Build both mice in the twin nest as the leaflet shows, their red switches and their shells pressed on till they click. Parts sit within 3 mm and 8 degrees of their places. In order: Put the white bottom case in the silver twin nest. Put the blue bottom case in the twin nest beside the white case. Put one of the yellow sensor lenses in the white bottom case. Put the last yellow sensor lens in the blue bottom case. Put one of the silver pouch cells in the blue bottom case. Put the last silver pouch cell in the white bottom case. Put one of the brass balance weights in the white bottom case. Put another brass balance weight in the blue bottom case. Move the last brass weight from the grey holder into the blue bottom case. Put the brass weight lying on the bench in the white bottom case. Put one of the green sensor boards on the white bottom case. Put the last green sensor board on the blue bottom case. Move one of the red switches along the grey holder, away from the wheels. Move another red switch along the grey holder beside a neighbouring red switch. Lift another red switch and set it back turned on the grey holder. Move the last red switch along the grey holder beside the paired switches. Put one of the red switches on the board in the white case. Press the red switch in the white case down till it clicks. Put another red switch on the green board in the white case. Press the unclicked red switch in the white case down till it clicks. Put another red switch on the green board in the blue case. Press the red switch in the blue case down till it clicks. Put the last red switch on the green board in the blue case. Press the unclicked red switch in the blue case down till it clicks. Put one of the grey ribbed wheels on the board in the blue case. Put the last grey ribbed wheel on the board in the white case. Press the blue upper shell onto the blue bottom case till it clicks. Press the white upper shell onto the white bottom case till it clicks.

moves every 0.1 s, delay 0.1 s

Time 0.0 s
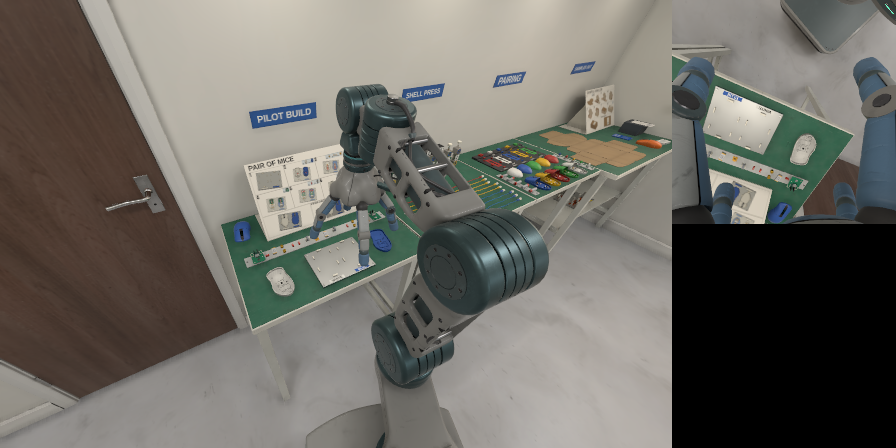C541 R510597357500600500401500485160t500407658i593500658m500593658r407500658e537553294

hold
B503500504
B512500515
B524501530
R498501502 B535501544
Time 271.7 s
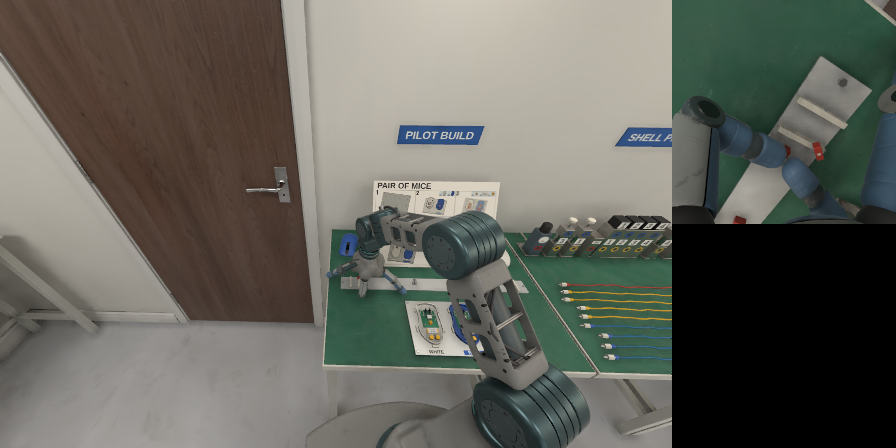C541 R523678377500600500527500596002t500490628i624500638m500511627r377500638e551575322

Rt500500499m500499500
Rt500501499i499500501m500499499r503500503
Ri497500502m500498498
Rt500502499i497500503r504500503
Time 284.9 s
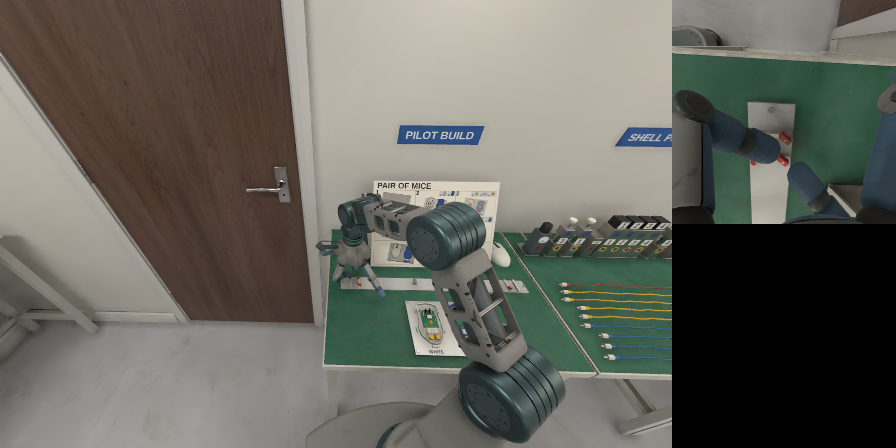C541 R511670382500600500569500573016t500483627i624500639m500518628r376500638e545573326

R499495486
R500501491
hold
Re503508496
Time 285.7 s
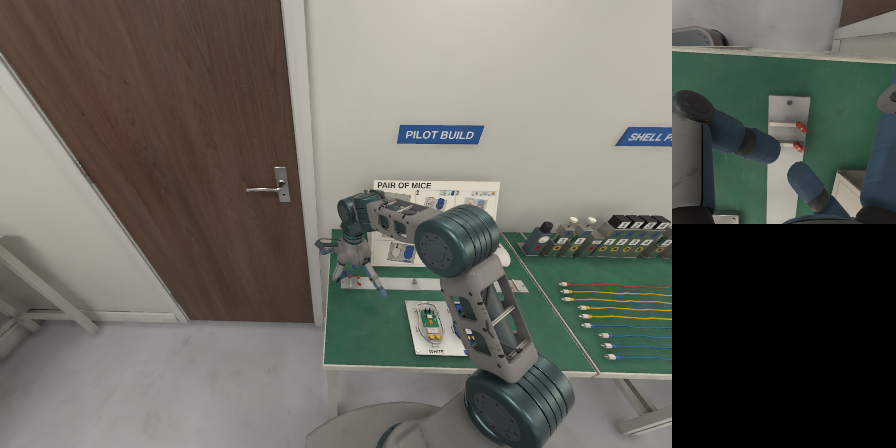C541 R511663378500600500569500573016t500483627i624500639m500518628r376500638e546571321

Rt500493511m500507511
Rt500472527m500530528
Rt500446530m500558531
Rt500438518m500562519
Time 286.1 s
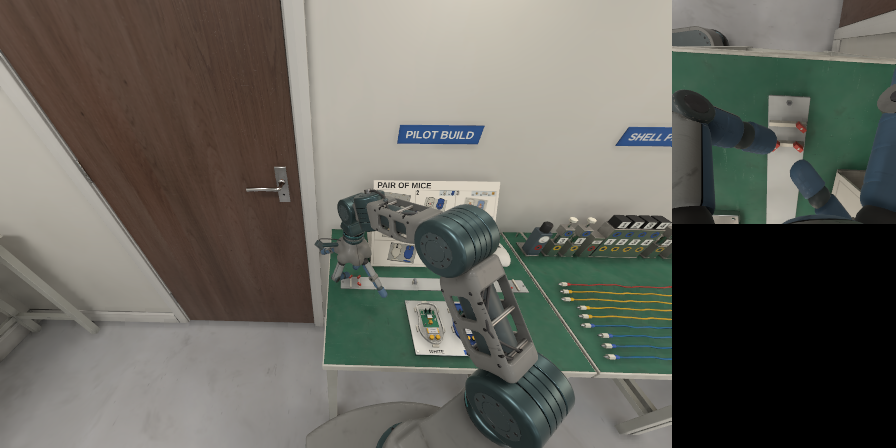C541 R511663378500600500569500573033t500473641i624500639m500525640r376500638e547571321

Rt500452503m500550504
hold
hold
hold
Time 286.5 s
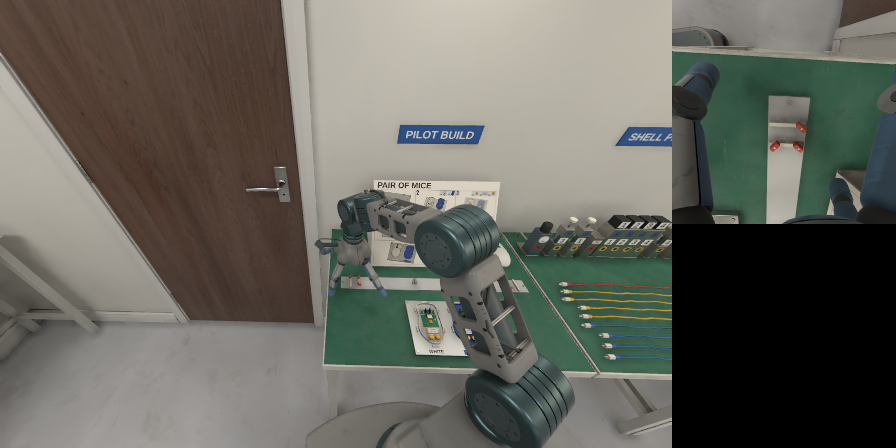C541 R511663378500600500569500573160t500409658i624500639m500589659r376500638e547571321

Rt500505500m500495500
Rt500512500m500489500
Rt500511500m500489500
Rt500511499m500490499
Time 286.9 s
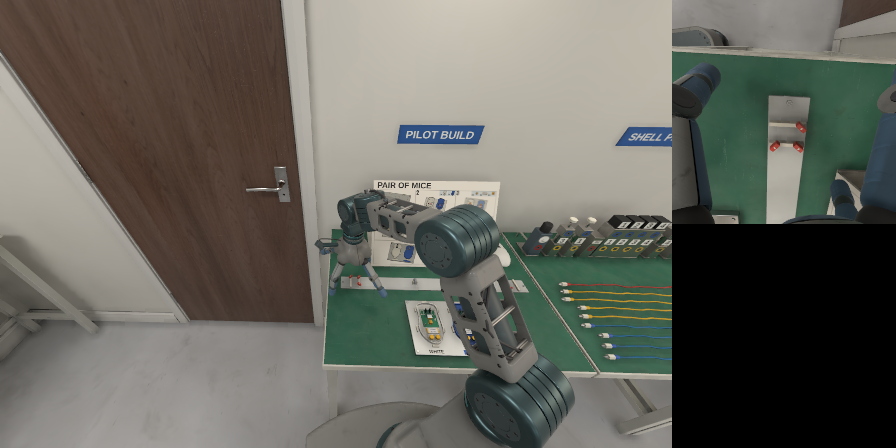C541 R511663378500600500569500573150t500416658i624500639m500585658r376500638e547571321

Rt500511499m500490499
Rt500511500m500490500
Rt500512500m500489500
Rt500513500m500489500
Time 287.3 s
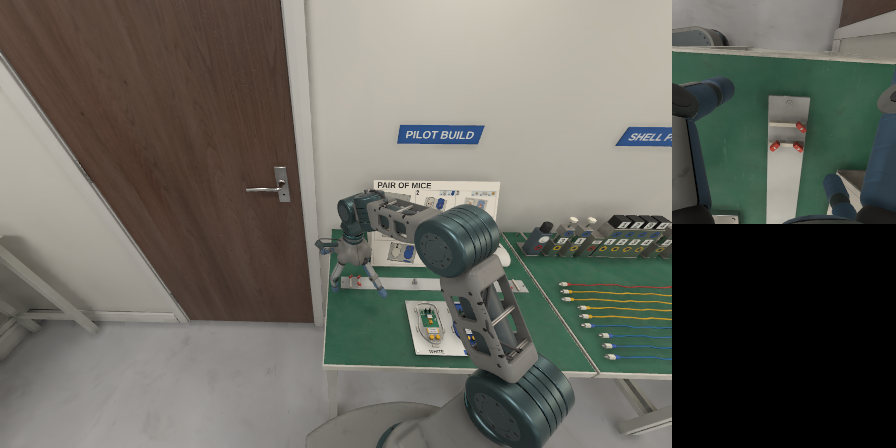C541 R511663378500600500569500573125t500429657i624500639m500573658r376500638e547571321

Rt500512500m500489500
Rt500512500m500489500
Rt500512500m500489500
Rt500512500m500489500
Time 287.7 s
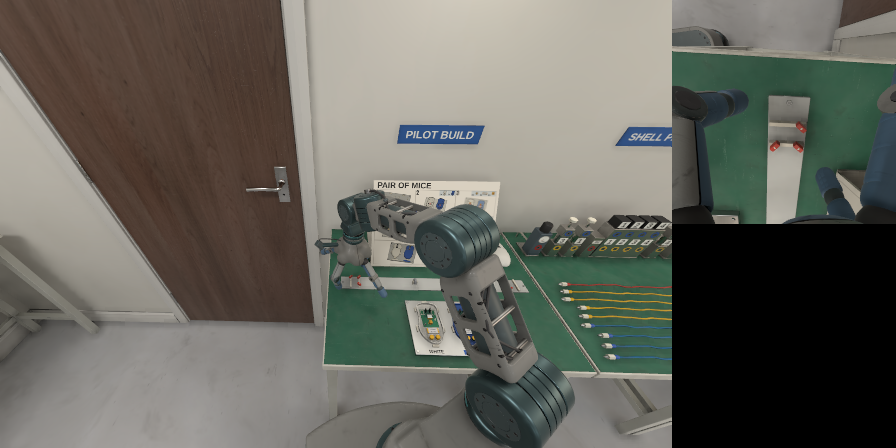C541 R511663378500600500569500573096t500445657i624500639m500560658r376500638e547571321

Rt500512500m500488500
Rt500512500m500488500
Rt500512500m500488500
Rt500512500m500487500
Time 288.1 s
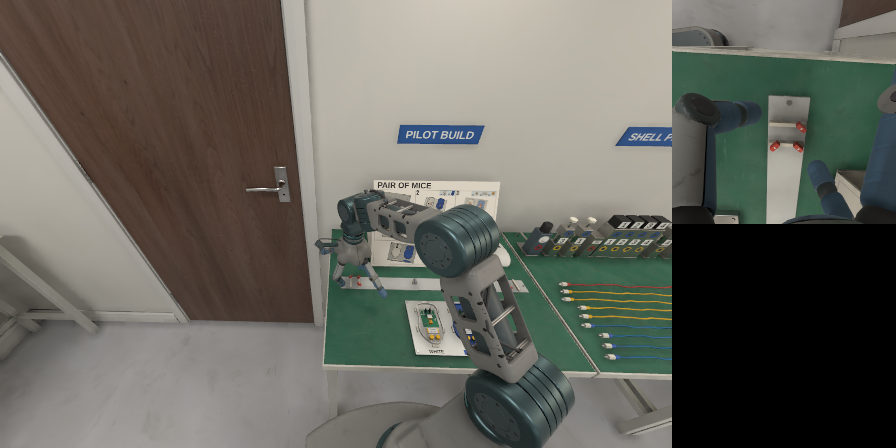C541 R511663378500600500569500573067t500460658i624500639m500547658r376500638e547571321

Rt500512500m500487500
Rt500512500m500487500
Rt500511500m500487500
Rt500505500m500487500
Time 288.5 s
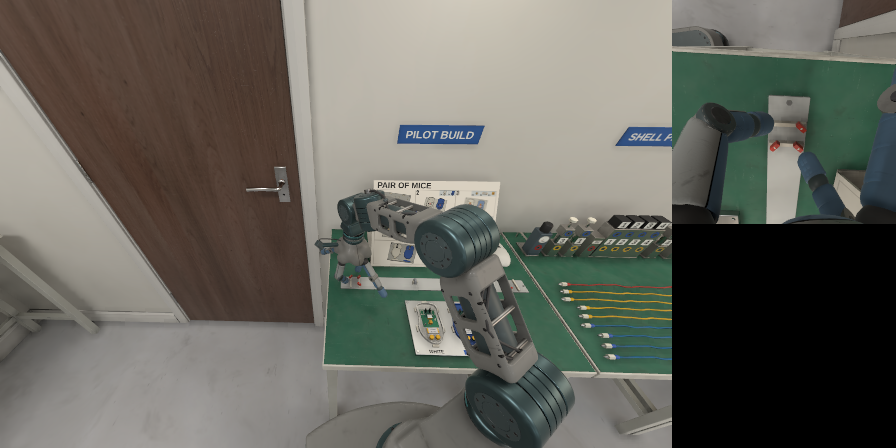C541 R511663378500600500569500573037t500475658i624500639m500532658r376500638e547571321

Rt500502499m500496498
Rt500506498i498500502m500493497r502500502
Rt500501500i500500499m500497499r500500499
Rt500503499i498500501m500493498r502500502
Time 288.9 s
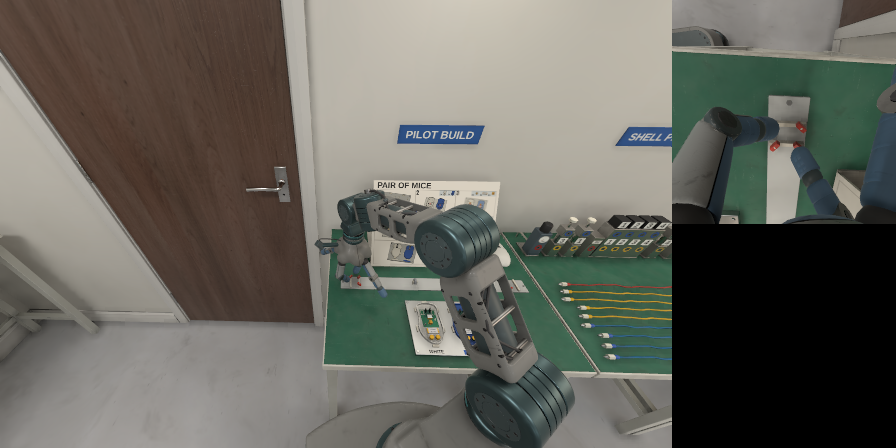C541 R511663378500600500569500573021t500482656i623500639m500522656r377500639e547571321

Ri496500503r504500504
Ri493500506r506500505
Rt500498501i503500498m500502502r498500498
Rt500500501i503500498m500501501r497500497
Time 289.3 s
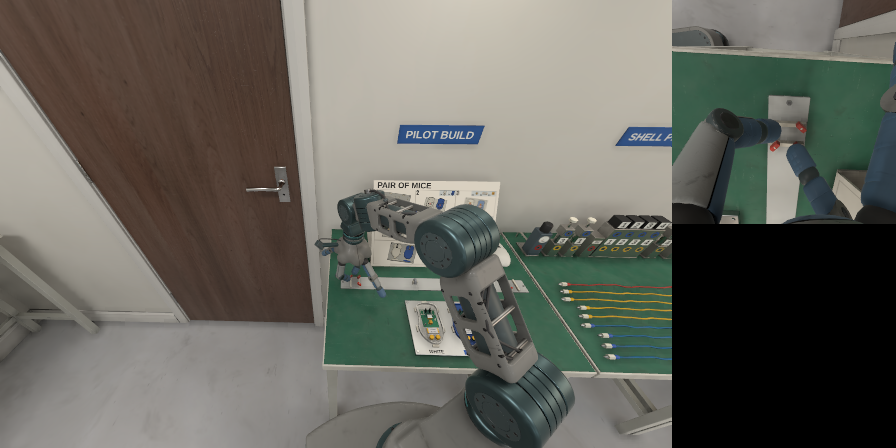C541 R511663378500600500569500573015t500483656i619500643m500517655r381500643e547571321

Rt500502500i498500501m500499500r502500501
Rt500499501i503500498m500502501r497500498
Rm500501502
R500499501
R500495504500499500500
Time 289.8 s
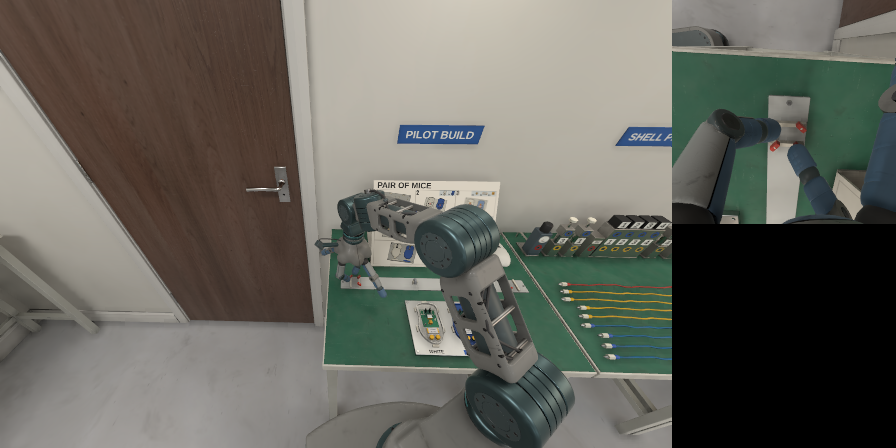C541 R511663378500600500569500573018t500482657i623500639m500519657r377500639e547571321

R500491508500498500500
R501495511500497500500
R501501512500497500500
hold
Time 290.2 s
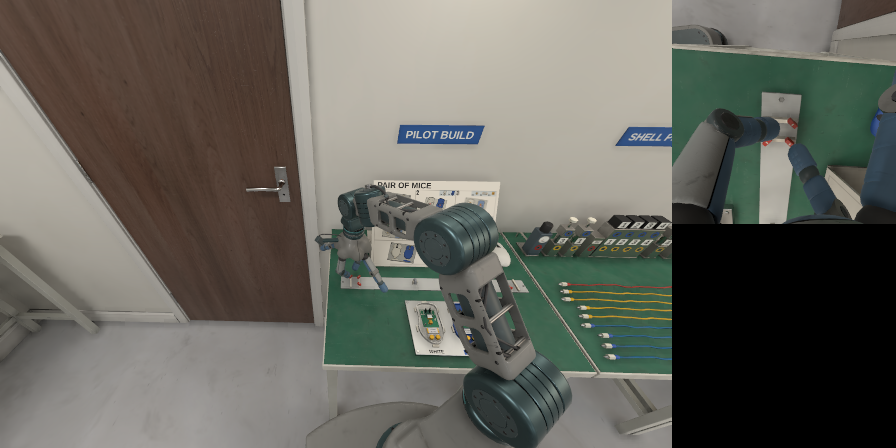C541 R511661381500600500567500575019t500481658i624500638m500519658r376500638e546571323

hold
R499500500
hold
R500502501
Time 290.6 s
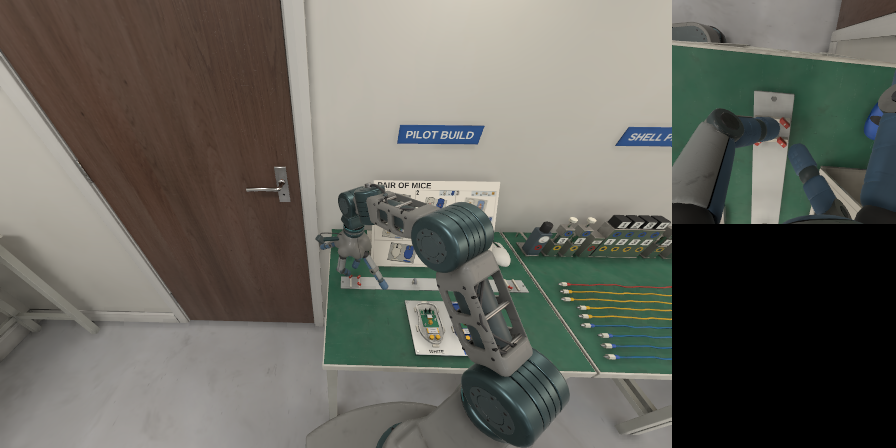C541 R512661383500600500566500575019t500481658i624500638m500519658r376500638e546572324

R500510500500501500500
R500519500500502500500
R500520500
R500515500
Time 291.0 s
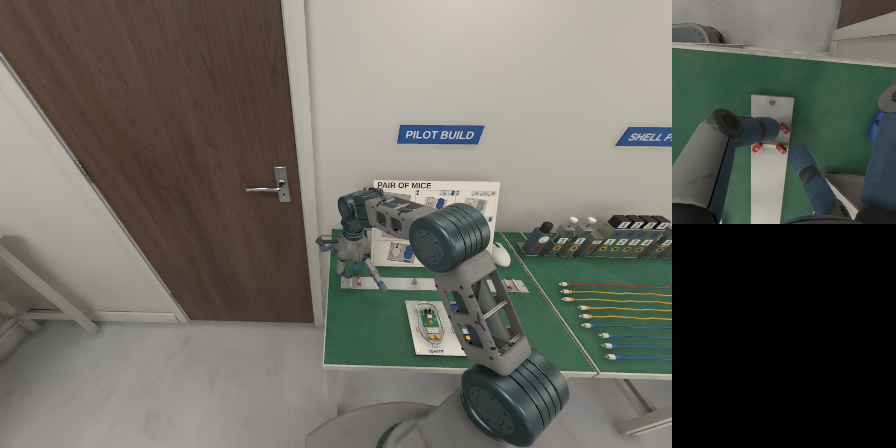C541 R511666383500600500567500574019t500481658i624500638m500519658r376500638e545573325

R500508499
R500503500
hold
hold
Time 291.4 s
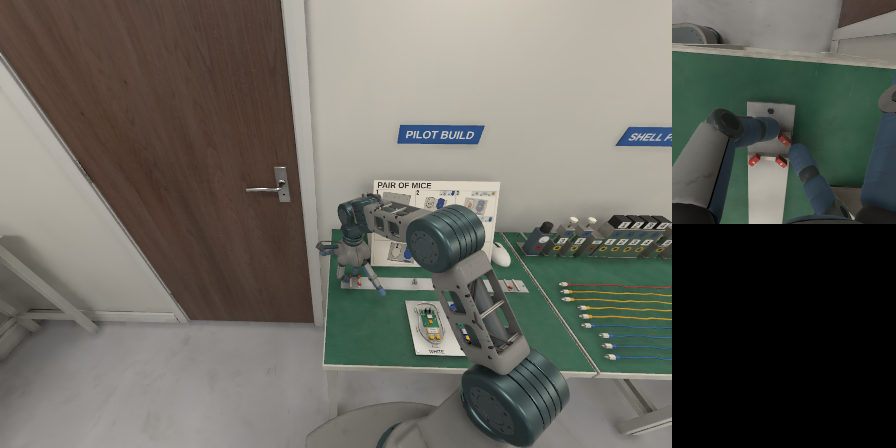C541 R512670383500600500567500574019t500481658i624500638m500519658r376500638e545575326

Rt500505500m500494500
hold
Rt500506500m500494500
Rt500506499m500493499
Rt500502499i499500501m500496498r501500501
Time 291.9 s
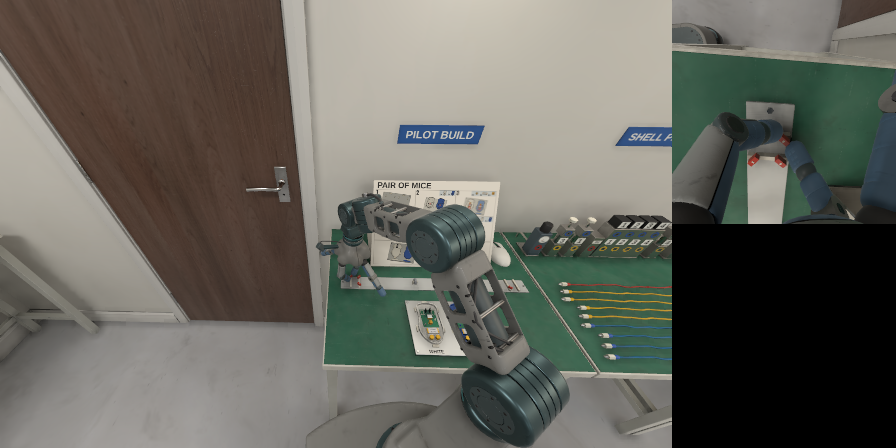C541 R512670383500600500567500574010t500485658i624500638m500515659r376500638e545575326

Ri498500502r502500502
hold
Ri498500502r502500502
hold
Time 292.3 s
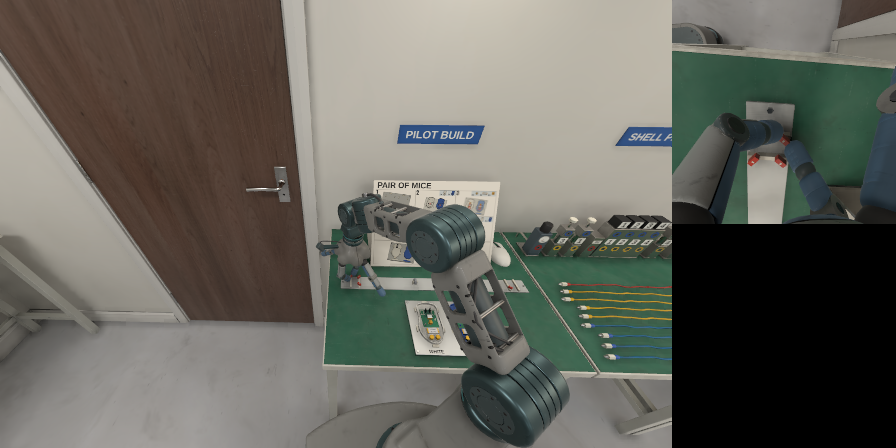C541 R512670383500600500567500574010t500485658i623500639m500514658r377500639e545575326

hold
R502489498
R505479496500498500500
R516478489500493500500
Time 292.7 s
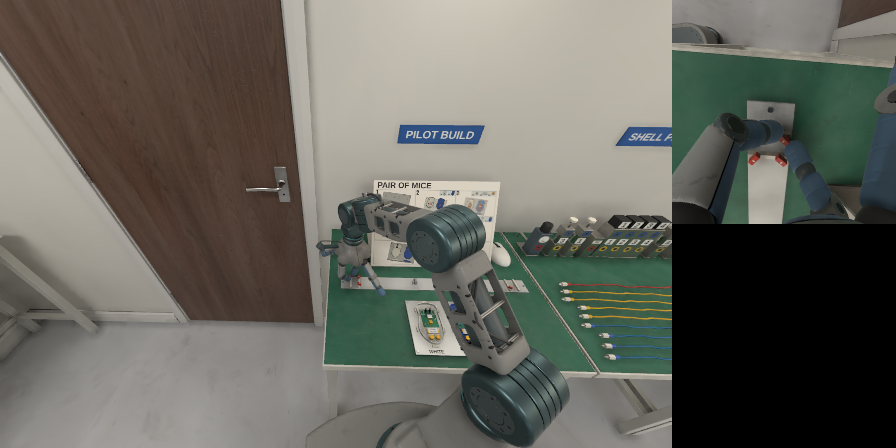C541 R512668382500600500567500574010t500485658i622500640m500514658r378500640e545574325

R527484483500489499500
R537490476500486499500
R541495472499483499500
R543499471499481499500e524489468
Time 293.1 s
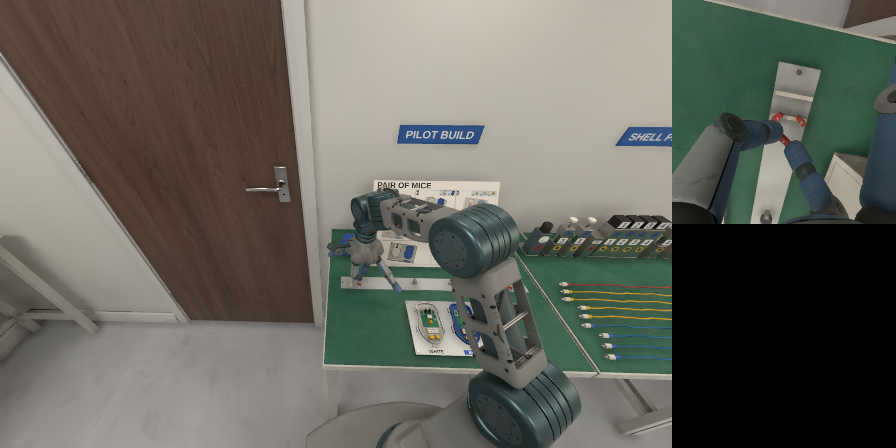C541 R522661376501600501555499583010t500485658i621500640m500514658r378500640e552567317

R544500471499481498500
R544500470499482498500
R543500471499482499500
R542501472499482499500
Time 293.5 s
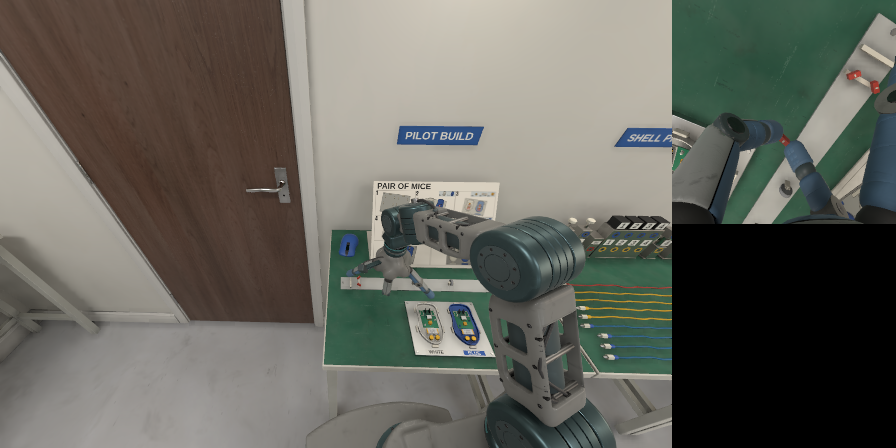C541 R541661363502600501530499595010t500485658i621500641m500514658r378500640e562563303

R541501473499483498500
R534504478499486498500
R525507483499490499500
R515511490499494500500
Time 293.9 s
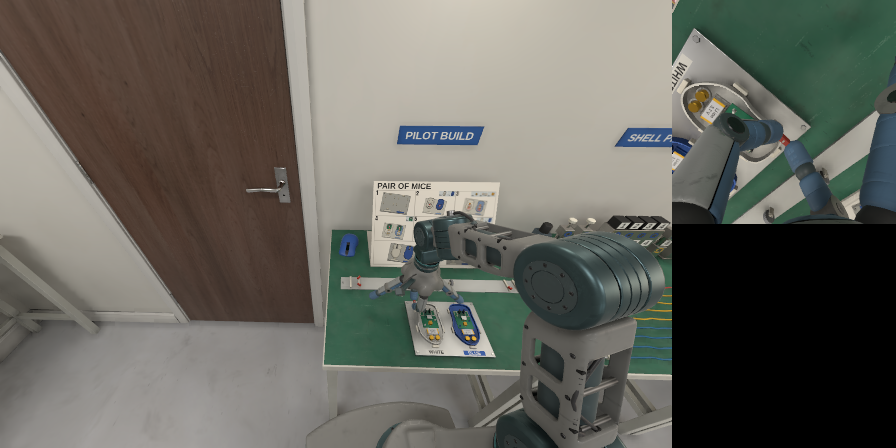C541 R558662352504600501506499600010t500485658i621500641m500514658r378500640e569559292

R508513495
R503509499500499499500
R500503500
hold
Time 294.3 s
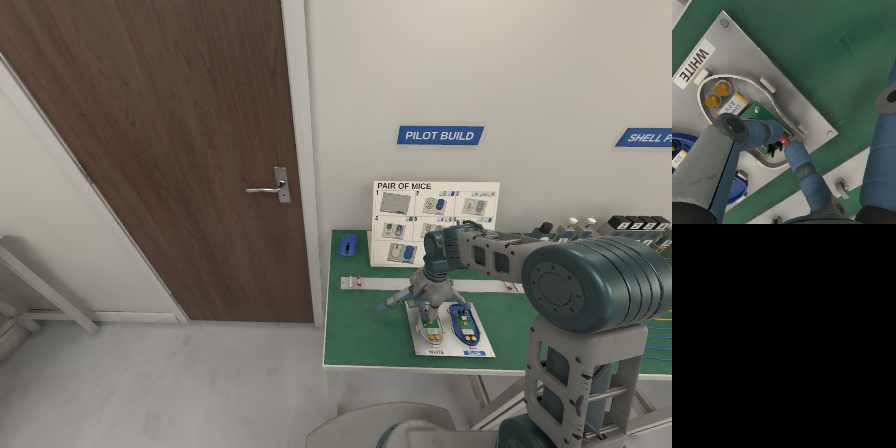C541 R563667349504600500500500600010t500485658i621500641m500514658r378500640e570559291

hold
R500500500
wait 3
R500501500
hold
R500502500m500498499
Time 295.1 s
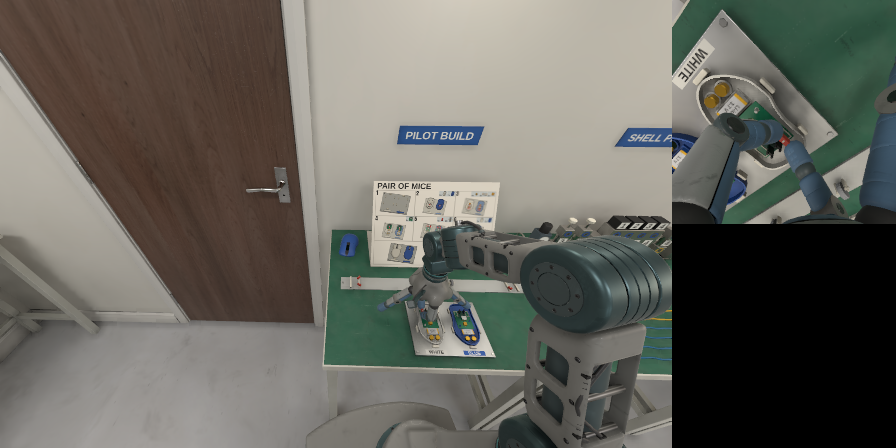C541 R562667349505600500500500600010t500485658i621500641m500514658r378500640e570559292

hold
R500501500
R500501500
hold
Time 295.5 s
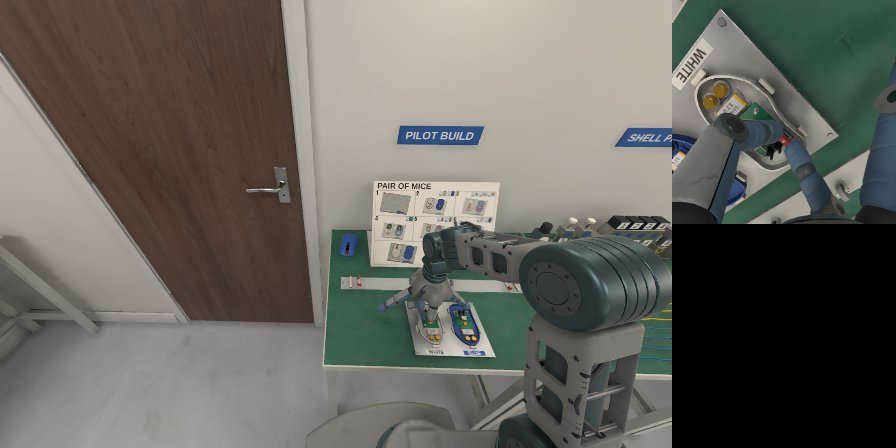C541 R562668349505600500500500600010t500485658i621500641m500514658r378500640e570559292

R500501499
hold
hold
hold
